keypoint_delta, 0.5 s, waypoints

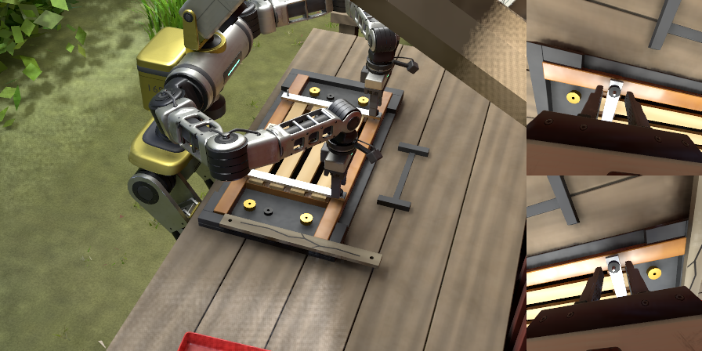R 164 1205 1327, 0 100 0, -36 0 -93, 40. L 287 1205 1645, 0 100 0, -36 0 -93, 40. Base. Camera 2130, -1 66 75, 100 1 0

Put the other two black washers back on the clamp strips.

R442493457 L486493572
